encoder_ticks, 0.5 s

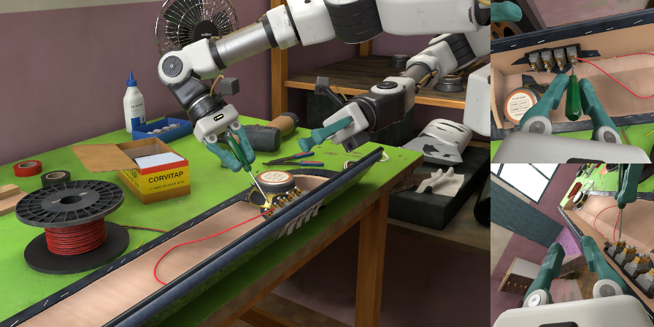R joints 18 116 73 105 -29 -15 -53, 353 275 169, 21 97 -13, 78 -25 -58, 22. L joints -5 89 -59 44 -140 -106 -58, 460 330 129, -71 2 -71, 30 91 -28, 11. Torso joints 732. Camera -52 956 423, 59 -73 -35, -78 -62 -3
2256,3371,2884,3244,1719,1880,1443,22,1988,3066,1382,2554,460,841,1388,11,732

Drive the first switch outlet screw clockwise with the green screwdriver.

2256,3371,2884,3245,1719,1880,1443,22,1972,3110,1286,2539,556,809,2116,0,733
